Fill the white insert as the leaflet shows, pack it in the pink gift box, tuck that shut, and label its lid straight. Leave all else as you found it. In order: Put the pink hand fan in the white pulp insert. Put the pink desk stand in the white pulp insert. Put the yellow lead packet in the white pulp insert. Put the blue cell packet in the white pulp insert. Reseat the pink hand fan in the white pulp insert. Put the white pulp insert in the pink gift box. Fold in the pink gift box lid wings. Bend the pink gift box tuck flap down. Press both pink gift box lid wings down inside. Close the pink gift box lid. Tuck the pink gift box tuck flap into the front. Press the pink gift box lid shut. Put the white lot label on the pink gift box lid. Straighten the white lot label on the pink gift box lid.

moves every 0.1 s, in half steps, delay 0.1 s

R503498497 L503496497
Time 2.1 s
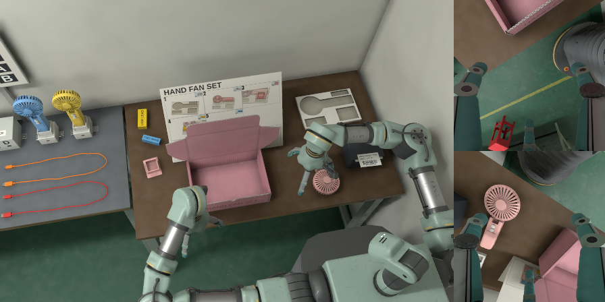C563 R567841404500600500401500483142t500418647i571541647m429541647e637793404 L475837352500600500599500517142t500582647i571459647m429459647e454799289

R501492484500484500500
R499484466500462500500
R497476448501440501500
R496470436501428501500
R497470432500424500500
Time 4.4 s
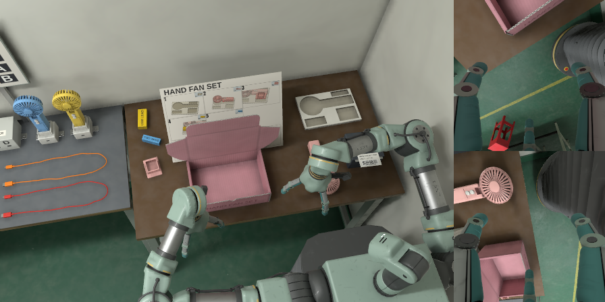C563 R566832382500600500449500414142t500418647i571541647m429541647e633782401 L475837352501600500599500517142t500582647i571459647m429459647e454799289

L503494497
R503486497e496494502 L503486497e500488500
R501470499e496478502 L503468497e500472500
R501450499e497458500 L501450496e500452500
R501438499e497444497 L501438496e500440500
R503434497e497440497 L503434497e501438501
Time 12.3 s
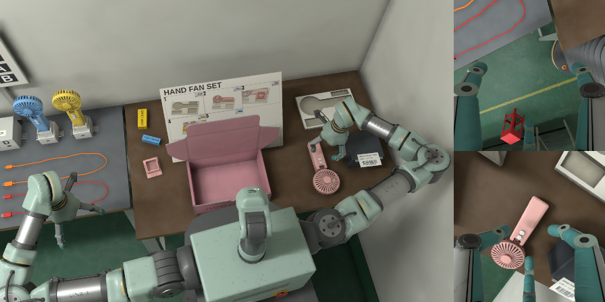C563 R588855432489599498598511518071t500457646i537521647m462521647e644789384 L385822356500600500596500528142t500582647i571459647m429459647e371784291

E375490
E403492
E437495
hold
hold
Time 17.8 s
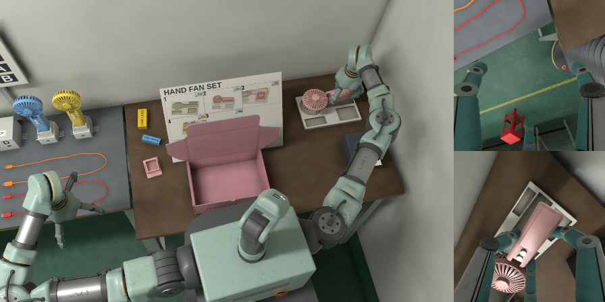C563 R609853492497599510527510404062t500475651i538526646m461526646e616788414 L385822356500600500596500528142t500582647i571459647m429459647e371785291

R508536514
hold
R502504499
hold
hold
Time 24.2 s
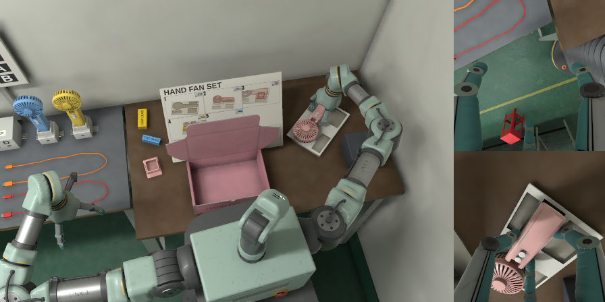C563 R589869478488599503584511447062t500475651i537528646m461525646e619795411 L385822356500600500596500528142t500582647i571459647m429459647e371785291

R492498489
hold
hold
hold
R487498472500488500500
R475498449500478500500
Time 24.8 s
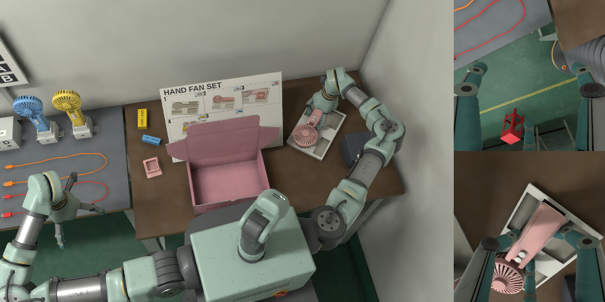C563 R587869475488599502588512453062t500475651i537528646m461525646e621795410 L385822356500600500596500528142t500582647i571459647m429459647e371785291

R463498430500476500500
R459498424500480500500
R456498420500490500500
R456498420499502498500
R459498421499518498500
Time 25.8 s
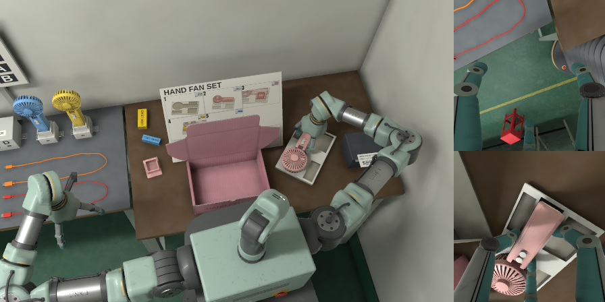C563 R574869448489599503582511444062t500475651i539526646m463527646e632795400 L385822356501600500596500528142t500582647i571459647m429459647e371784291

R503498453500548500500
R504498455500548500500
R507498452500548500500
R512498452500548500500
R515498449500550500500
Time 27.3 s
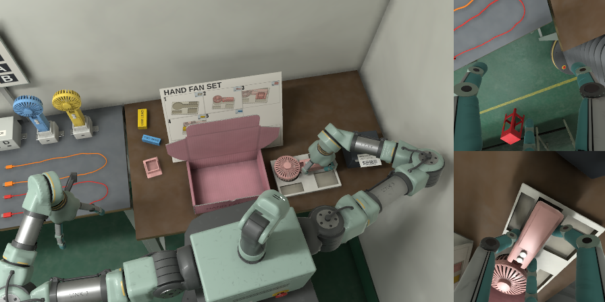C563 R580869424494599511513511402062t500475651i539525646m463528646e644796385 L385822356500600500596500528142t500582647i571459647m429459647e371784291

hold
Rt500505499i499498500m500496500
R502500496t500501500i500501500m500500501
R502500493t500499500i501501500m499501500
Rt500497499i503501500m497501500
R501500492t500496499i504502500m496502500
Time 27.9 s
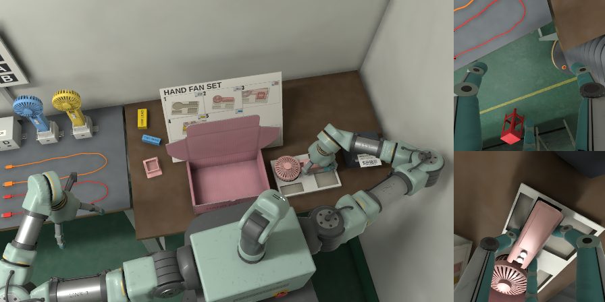C563 R580869424495599510513511402064t500473652i539525646m463529646e644796385 L385822356500600500596500528142t500582647i571459647m429459647e371784291

R501498492t500492497i509504500m492502500
R501492492t500484495i515508500m488503500
R502478493t500482495i516508499m491500500
R499436496t500489498i511505499m496498500
R494394499t500498500i500499500m502496500e503468500
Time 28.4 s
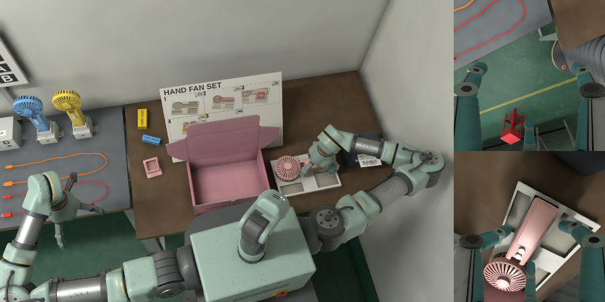C563 R580866423495599510513511401096t500453646i555533646m451530646e644795384 L385822356500600500596500528142t500582647i571459647m429459647e371784291

R480364503497498500500i494496500m504496500e488458521 Le501496502
R463354507493498498500i491495501m506496500e472452546
R447354509492498496500t500501500i492495500m506496500e457450566
R440352512491498494500i493496500m506496500e441438578
R437354512489496496500i493496500m505496500
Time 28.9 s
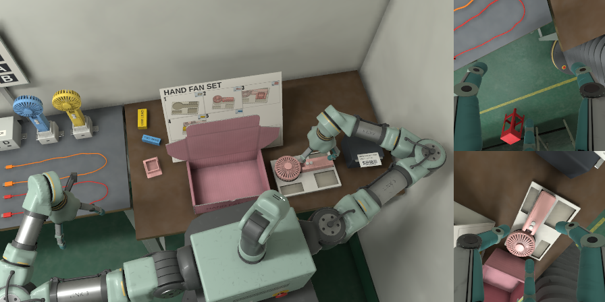C563 R574841424496600508514508401083t500455647i547527646m457525646e641788388 L385821356500600500596500528142t500582647i571459647m429459647e371784291

R437354512489496496500i493496500
R434354512489496496500i494496500
R438362511492498496500
R455400506495498496500m501500500
R474442502
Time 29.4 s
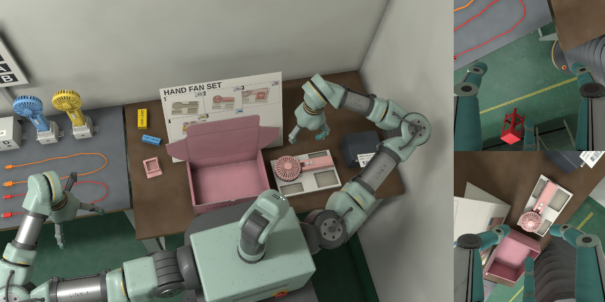C563 R561813427499600501516501401073t500456647i539522646m461522646e628773402 L385822356500600500596500528142t500582647i571459647m429459647e371784291

hold
hold
hold
hold
hold
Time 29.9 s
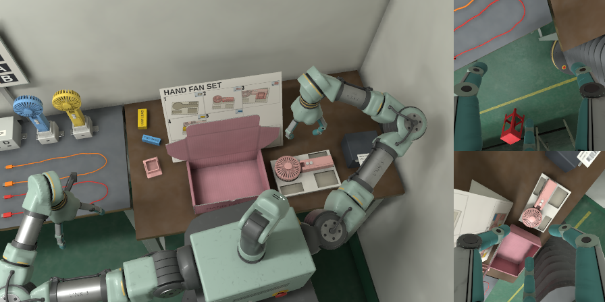C563 R559809427500600500517500401073t500456647i539522646m462522646e623769405 L385822356501600500596500528142t500582647i571459647m429459647e371784291

hold
R504500499
hold
hold
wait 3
R502498499 B499500493
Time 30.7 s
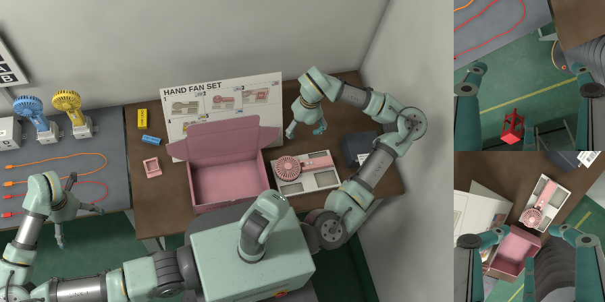C563 R560809427500600500517500401073t500456647i539522646m462522646e624769405 L385822356501600500596500528142t500582647i571459647m429459647e371784291

B498501481
B497501468
B496501456
B495502445
B494502435
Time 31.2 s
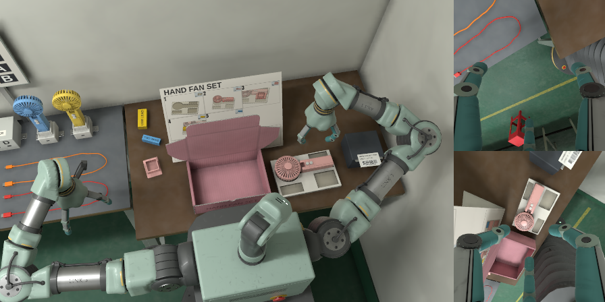C563 R574809419500600500504500400073t500456647i539522646m462522646e634769388 L392822371501600500599500515142t500582647i571459647m429459647e369784308

B493502429
B493503425
B493503423
B493503424
B493502428
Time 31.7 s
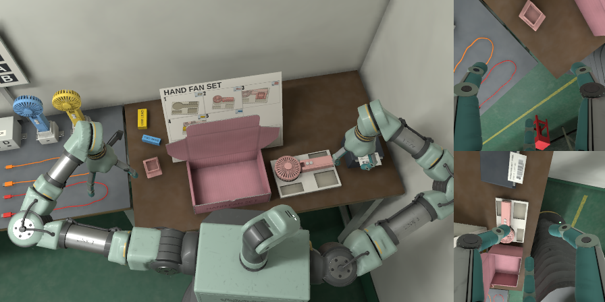C563 R600809395500600500476500403073t500456647i539522646m462522646e650769349 L412822399500600500599500487142t500582647i571459647m429459647e373784344

B493502434
B494502442
B496502452
B497501464
B498501477
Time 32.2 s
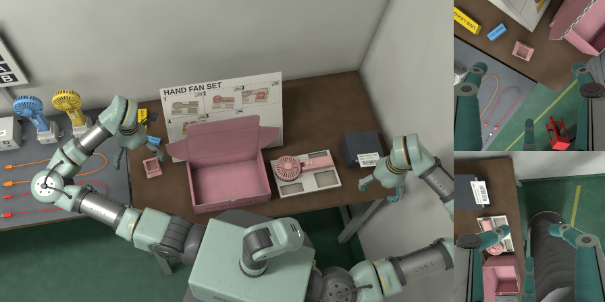C563 R614809373500600501457501410073t500456647i539522646m462522646e654769318 L431821415500600499595500468142t500582647i571459647m429459647e382784369

hold
hold
hold
hold
hold
E506500
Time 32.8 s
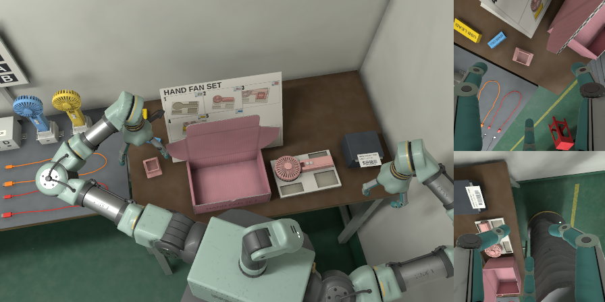C563 R615809372500600500456500410073t500456647i539522646m462522646e654769316 L432822416500600499594500466142t500582647i571459647m429459647e383784371

E524502
E552505
E584509
E613512
E637514
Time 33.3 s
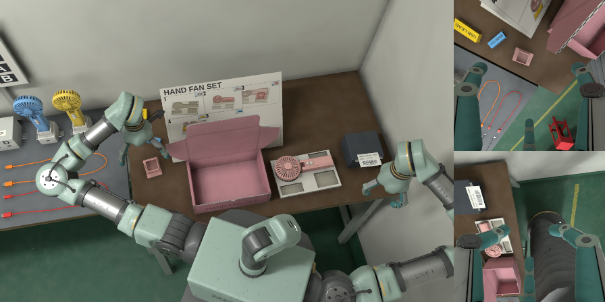C563 R615809372500600500456500410073t500456647i539522646m462522646e654769316 L432822416500600500594500466142t500582647i571459647m429459647e383784371

E654515
E662516
E662516
E652516
E634514
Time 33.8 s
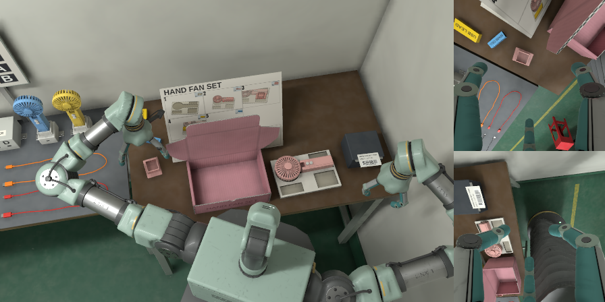C563 R615809372500600500456500410073t500456647i539522646m462522646e654769316 L432822416500600500594500466142t500582647i571459647m429459647e383784371

E609511
E579508
hold
hold
hold
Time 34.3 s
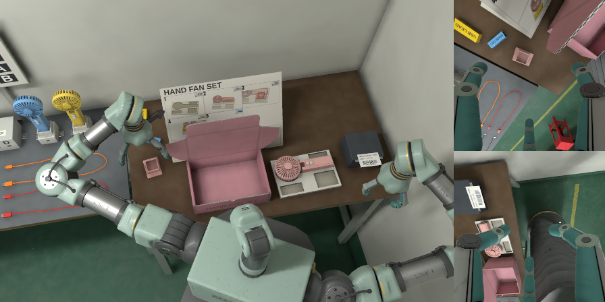C563 R615809372500600500456500410073t500456647i539522646m462522646e654769316 L432822416500600500594500466142t500582647i571459647m429459647e383784371

hold
hold
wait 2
L478530510500478492500t500495500i495503500m504503500
L459564523501458484500t500488500i489506500m511506500
L453592529500440475500t500488500i490506500m510506500e494646473
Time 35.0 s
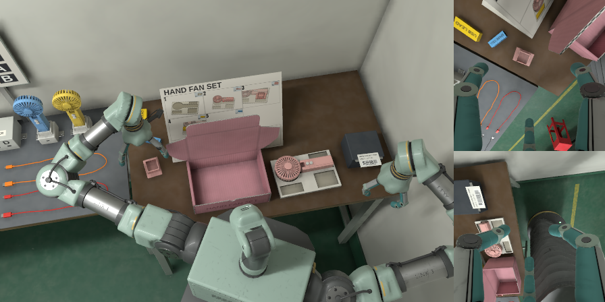C563 R615809372500600500456500410073t500456647i539522646m462522646e654769316 L431824417502600500596498471142t500579647i568461647m431461647e382786371

L461602530500434473500t500490500i491505500m510505500e500632466
L491606522500430475500t500494500i490506500m510505500e504612466
L522604517500432475500t500495500i490506500m510505500e513604473
L541600511500442479500t500495500i490505500m509506500e519600479
L542590507501456484500t500494500i490506500m509506500
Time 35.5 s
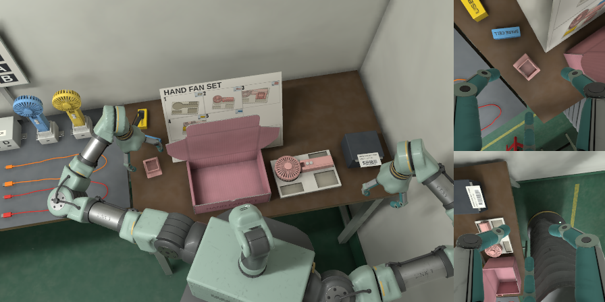C563 R615809372500600500456500410073t500456647i539522646m462522646e654769316 L429847423521598505596479520105t500564647i551471647m449470647e383816365

L530562503501472490500t500493500i490506500m510506500
Lt500492500i490506500m510506500
L507510498t500491500i496502500m504502500
Lt500491500i496502500m504502500
Lt500491500i497502500m503502500
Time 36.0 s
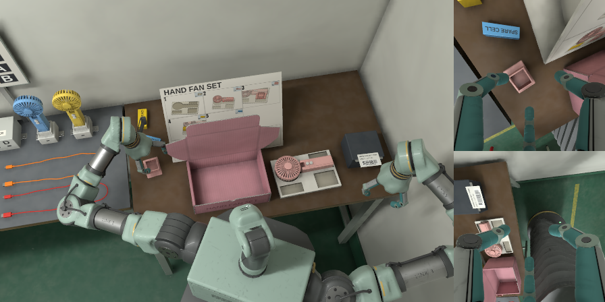C563 R615809372500600500456500410073t500456647i539522646m462522646e654769316 L433855424524597508592474531081t500552647i540477647m459477647e386824363

Lt500495500
Lt500495499i491506498m510505498
Lt500497500i499500500m501501500
L499496496t500493499i493504499m507504499
L499494496t500498500i504498500m497498500
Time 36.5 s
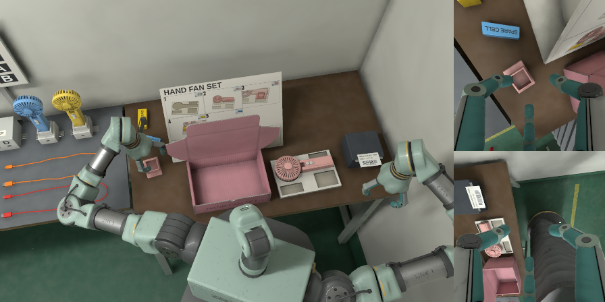C563 R615809372500600500456500410073t500456647i539522646m462522646e654769316 L433855424524597508592474531066t500544647i534480646m465480646e386825363

Li503498500m497498500
L501496496
hold
hold
hold
L504522501
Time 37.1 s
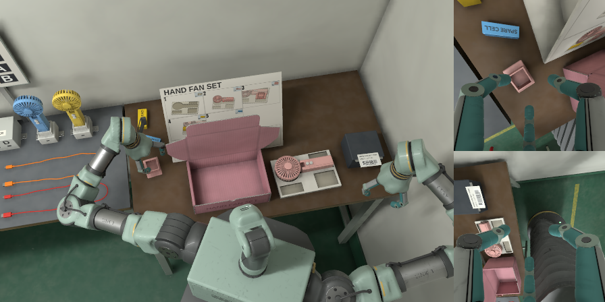C563 R615809372500600500456500410073t500456647i539522646m462522646e654769316 L433854424524597508592474531070t500543646i537478646m463478646e386824363

L507548504
L509566505
L510566503
L508556500e517540493
L506544500
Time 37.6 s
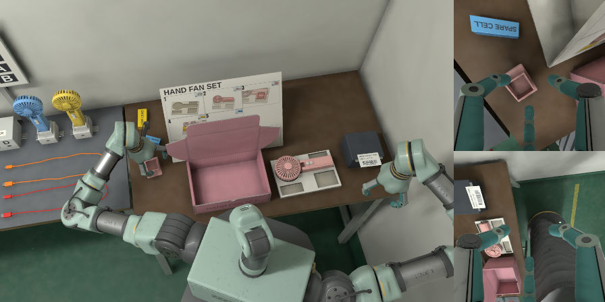C563 R615809372500600500456500410073t500456647i539522646m462522646e654769316 L434865425524597508592474531070t500543646i537478646m463478646e387829362

L504528499
hold
hold
hold
hold
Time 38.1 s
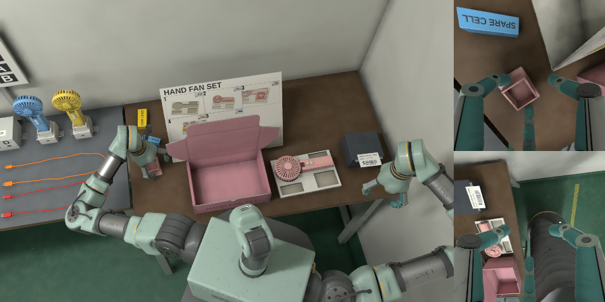C563 R615809372500600500456500410073t500456647i539522646m462522646e654769316 L435870425524597508592474531070t500543646i537478646m463478646e389833361

Li491505500m509505500
Li492505501m508505501
Li492505501m508505501
Li492505500m508505500
Li491505499m509505499
Li490504499m510504499
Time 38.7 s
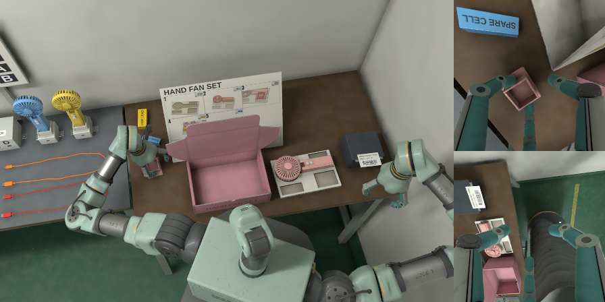C563 R615809372500600500456500410073t500456647i539522646m462522646e654769316 L435869425524597508592474531058t500543646i530484648m470484648e389833361

hold
Li491501499m509501499
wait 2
L501482498
L501462498
L500426500503504499500
L501394503503508497500
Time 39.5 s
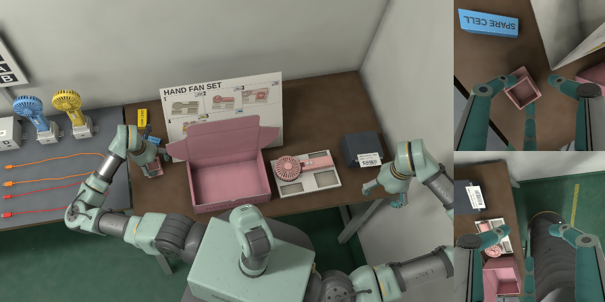C563 R615809372500600500456500410073t500456647i539522646m462522646e654769316 L435868425524597508592474531057t500543646i530485649m470485649e389832361

L504362508505518491500e482422538
L508344513507528485500e486414546
L517334518510534482500e490404551
L524338522510536480500e493396550
L529366520509532484500e494396540
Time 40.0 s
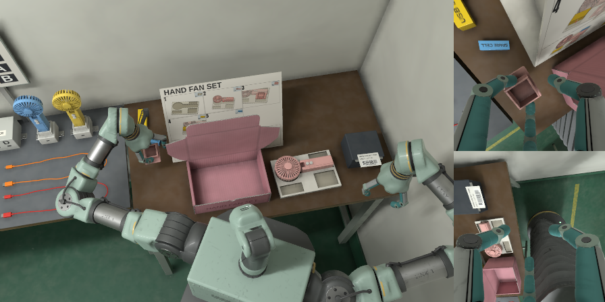C563 R615809372500600500456500410073t500456647i539522646m462522646e654769316 L437839428533594508593466515057t500543646i530485649m470485649e385813371

L528400517506524487500
L527428513505516491500
L528440511505512491500
L526444510504512493500
L531442514505514491500
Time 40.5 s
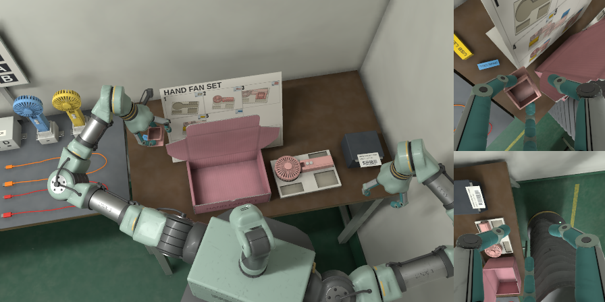C563 R615809372500600500456500410073t500456647i539522646m462522646e654769316 L442822431540591506591459500057t500543646i530485649m470485649e385800375

L540432519505516491500
L552422522505518489500
L561410525507520490500
L572392531508524488500
L584376534509530486500
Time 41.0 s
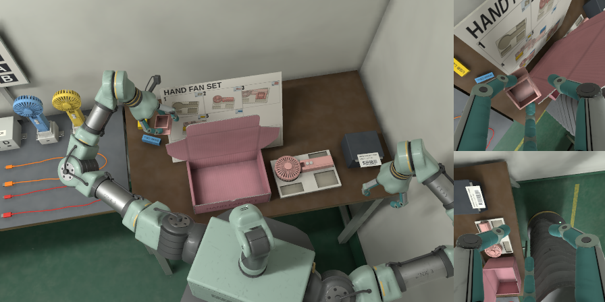C563 R615809372500600500456500410073t500456647i539522646m462522646e654769316 L451809436547588504588454489057t500543646i530485649m470485649e392799387

L591364539509532484500
L599364539511534485500e592410581
L611374533512538487500e597402572
L628392521514542494500
L646420504515546505500
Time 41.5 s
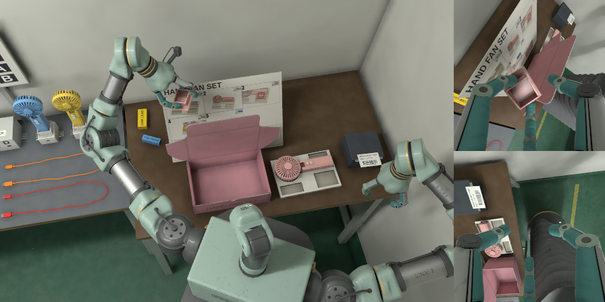C563 R615809372500600500456500410073t500456647i539522646m462522646e654769316 L469784444555583498578447467057t500543646i530485649m470485649e409785405

L659448487517548514500
L665476468518548522500
L666494451518544531500
L663506436516540534500
L659514428517538539500
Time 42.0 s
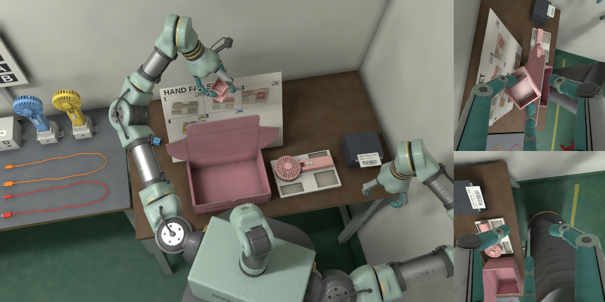C563 R615809372500600500456500410073t500456647i539522646m462522646e654769316 L503775441542590489567462436057t500543646i530485649m470485649e438767417

L658518424517536539500e649432507
L656520423517536541500
L656520423517536541500
L656520423517536541500
L655520421517536539500
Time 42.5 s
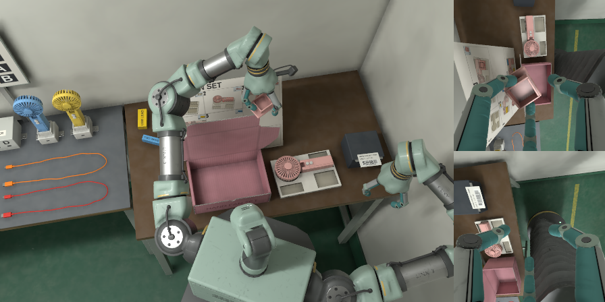C563 R615809372500600500456500410073t500456647i539522646m462522646e654769316 L531778428515599492557485419057t500543646i530485649m470485649e463756417

L654524422517536539500e701452427
L652530424516534536500e702470410
L644546430511532531500
L623576442504528520500
L599610460496522507500
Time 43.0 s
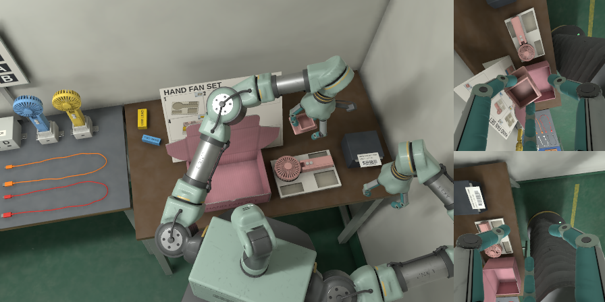C563 R616809371500600500456500410073t500456647i539522646m462522646e654769316 L562784414487599501536506407057t500543646i530485649m470485649e503746404

L574638477485514493500
L556652488480508483500e533636542
L547658492477504480500e517650545
L544660493477504478500
L545662491477504478500
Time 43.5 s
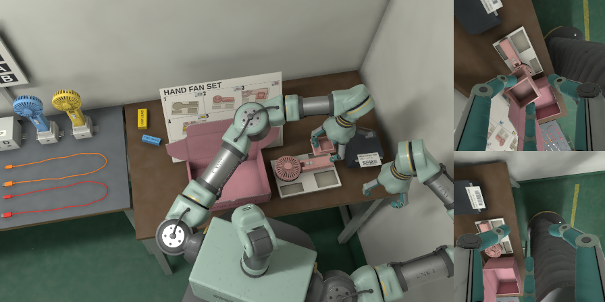C563 R615809372500600500456500410073t500456647i539522646m462522646e654769316 L579811409489599495526498403057t500543646i530485649m470485649e516766405

L545662491477504478500
L544662493477504480500
L537654495479504481500
L526636496483502486500e512610483
L514608496e510586482
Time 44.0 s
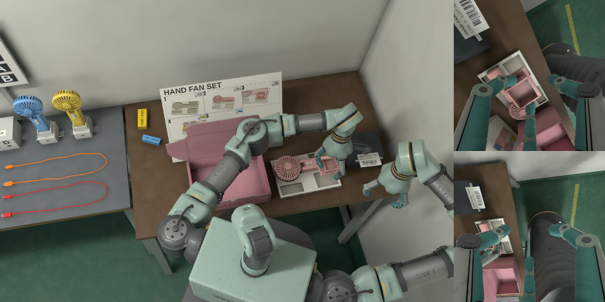C563 R615809372500600500456500410073t500456647i539522646m462522646e654769316 L590847408503597477521477405057t500543646i530485649m470485649e519798407

L504568495
L499532497
hold
hold
L496498499
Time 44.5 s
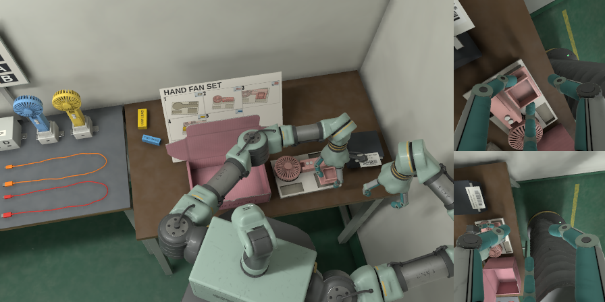C563 R615809372500600500456500410073t500456647i539522646m462522646e654769316 L591858407505597475521474406057t500543646i530485649m470485649e519805406

hold
hold
hold
L494496498
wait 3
L496514501501500498500
L494530505501500496500
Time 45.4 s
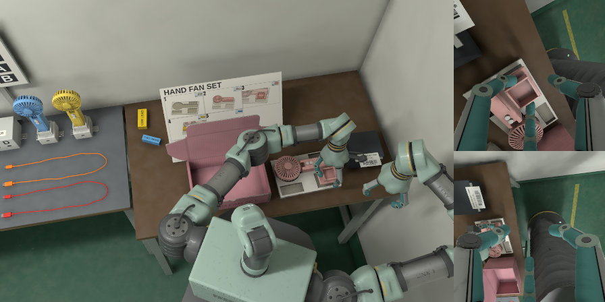C563 R615809372500600500456500410073t500456647i539522646m462522646e654769316 L591858407505597475521474406057t500543646i530485649m470485649e519805406

L494536505
L495532503
L496524499
L496520499
L496518499
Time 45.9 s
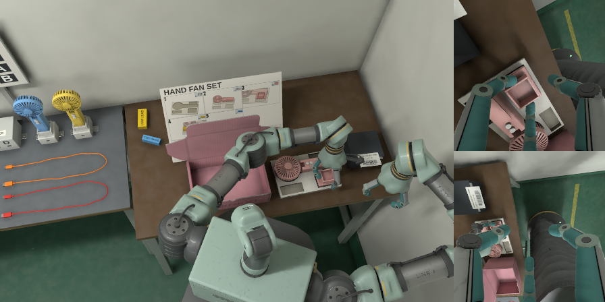C563 R615809372500600500456500410073t500456647i539522646m462522646e654769316 L590864408506597475520474405057t500543646i530485649m470485649e518809406

L496514499
L497510497
hold
hold
hold
